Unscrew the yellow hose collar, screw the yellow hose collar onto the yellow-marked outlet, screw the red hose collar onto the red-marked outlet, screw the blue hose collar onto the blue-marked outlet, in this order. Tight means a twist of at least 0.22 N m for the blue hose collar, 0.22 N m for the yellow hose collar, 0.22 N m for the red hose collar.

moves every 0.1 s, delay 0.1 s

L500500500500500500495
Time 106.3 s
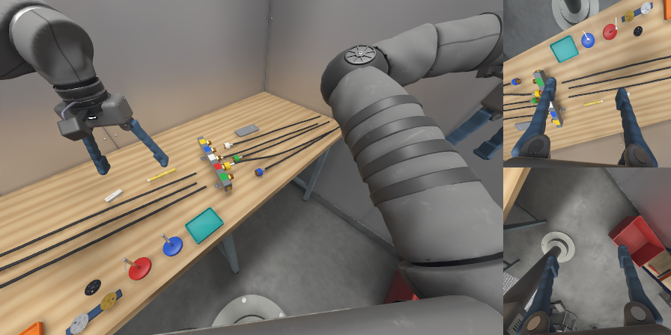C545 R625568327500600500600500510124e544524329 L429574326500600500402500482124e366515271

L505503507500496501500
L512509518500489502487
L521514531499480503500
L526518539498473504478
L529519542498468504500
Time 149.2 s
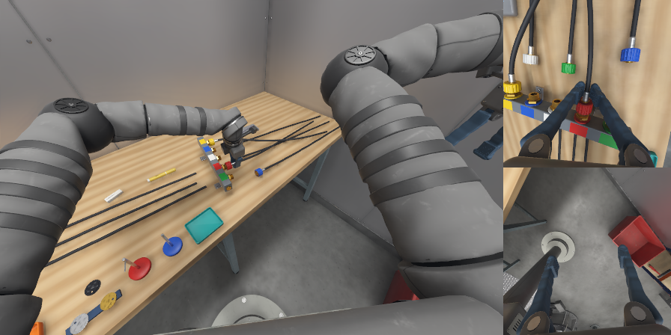C545 R625568327500600500600500510124e544524329 L484629385498597526548524415011e421542320

L499499499480500489530
L500498499486500492500
L499498500492500495500
L499498500
hold
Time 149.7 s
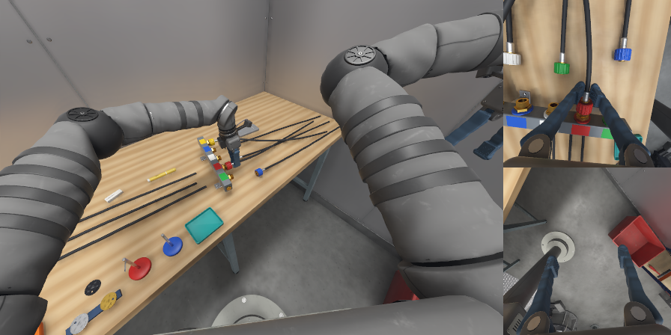C545 R625568327500600500600500510124e544524329 L484629385509599505549500413020e423546321

hold
L498501498500500501500
L486504491497500505500
L474505485495500509496
L476501484495500509500
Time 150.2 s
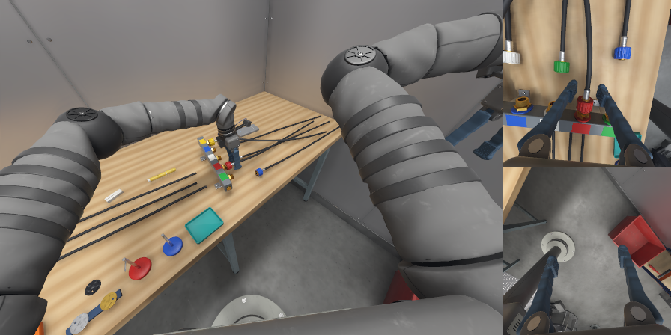C545 R625568327500600500600500510124e544524329 L483629384508600504549500413041e422546321

L487497487
L497505490
L501516494
L503527493
L502530495
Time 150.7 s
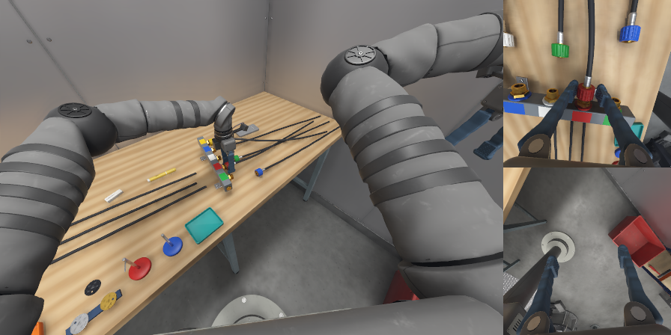C545 R625568327500600500600500510124e544524329 L477631379500600501549500413038e421544320

L498524504
L493512513
L493491514
L496472508
L498460504
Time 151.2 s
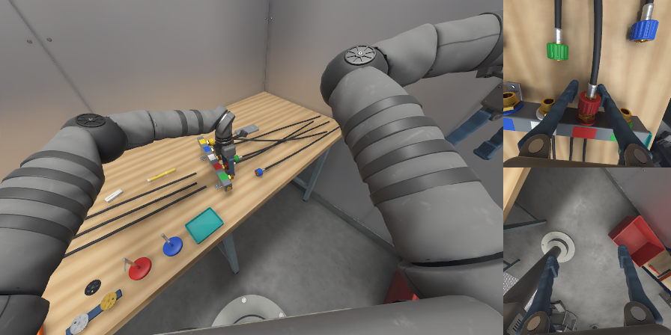C545 R625568327500600500600500510124e544524329 L475637381500600499549499413038e423548321

L497458505
L499473501
L501489498501500500500
L503505495
L505516492
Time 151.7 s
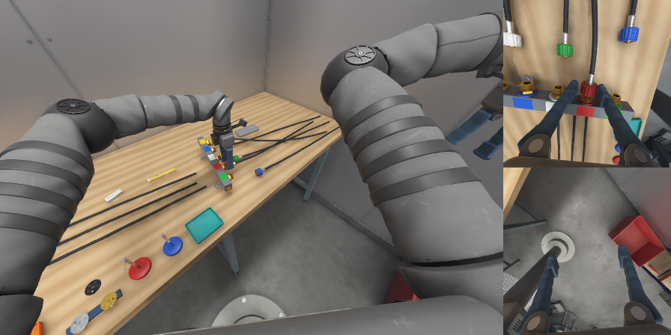C545 R625568327500600500600500510124e544524329 L476626381500600500549500413037e421542320

L506530491
L504540494
L499536502
L493520512
L492494513
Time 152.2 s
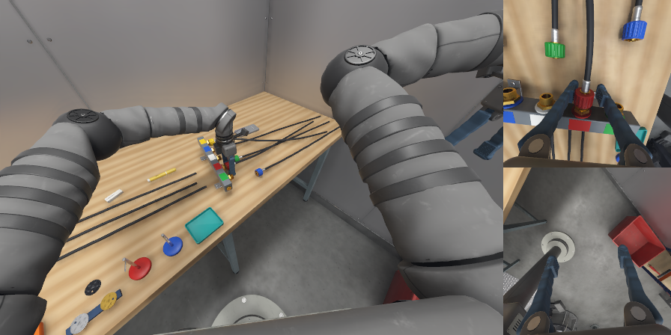C545 R625568327500600500600500510124e544524329 L477638379500600500549500413037e423549321

L495473508
L498460504
L498458505
L500472502
L502488498
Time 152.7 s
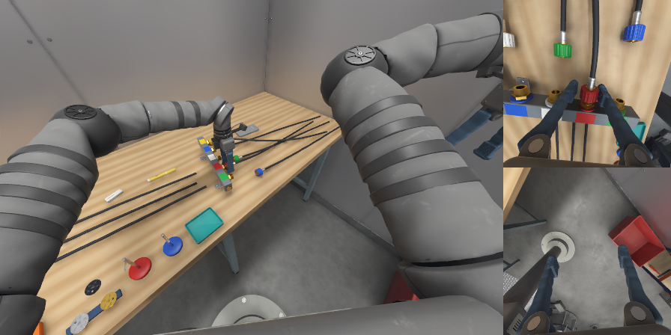C545 R625568327500600500600500510124e544524329 L476628381500600499549499413039e422542321

L504504495
L505516492
L505530491
L503540494
L499536502
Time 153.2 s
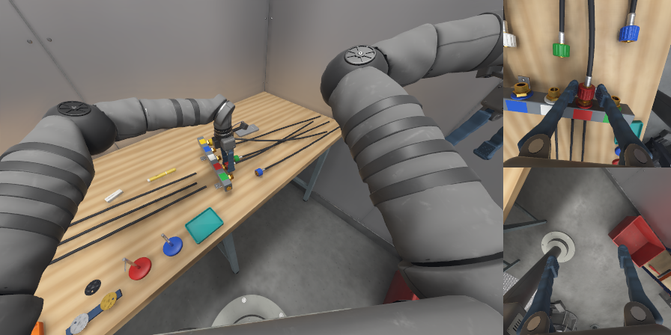C545 R625568327500600500600500510124e544524329 L477632379500600500549500413038e421545321

L493520512
L493494513
L495473507
L498460504
L497458505
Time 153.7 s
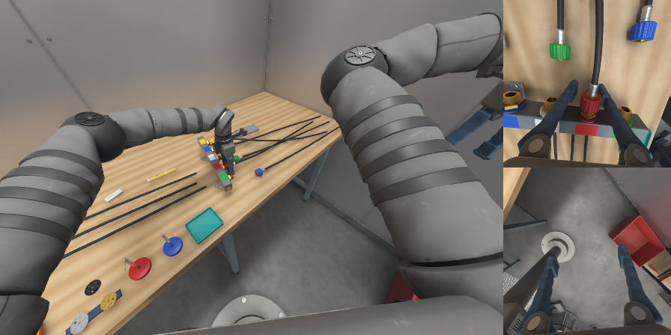C545 R625568327500600500600500510124e544524329 L475636381500600499549499413038e423547321

L499472501
L502488498
L503504495
L505516492
L505530491
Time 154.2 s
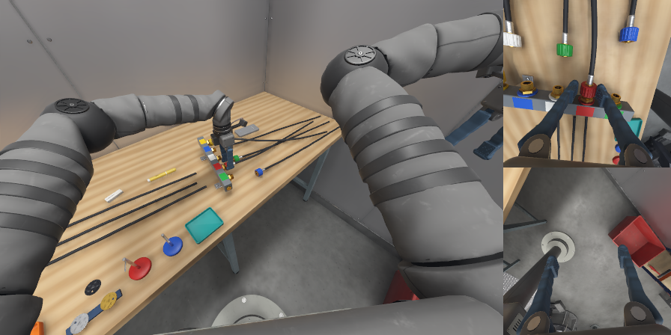C545 R625568327500600500600500510124e544524329 L476627380500600500549500413037e421542320

L503540494
L499536502
L493521512
L493499514
L495482508
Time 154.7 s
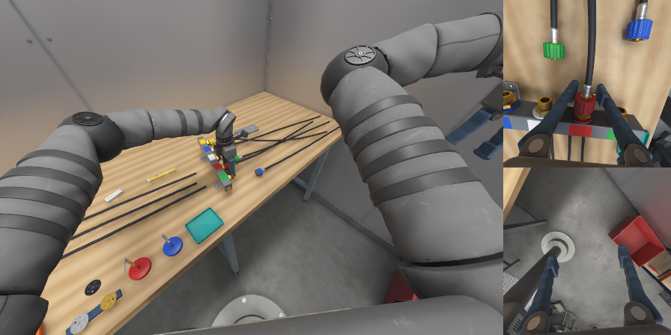C545 R625568327500600500600500510124e544524329 L476639381500600500549500413037e423549321

L499472501
L500468500
L500476501
L499485502
hold
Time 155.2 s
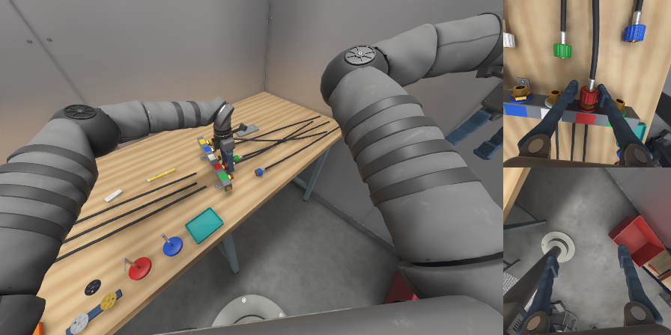C545 R625568327500600500600500510124e544524329 L476630381500600500549500413038e422544321

hold
hold
hold
hold
hold
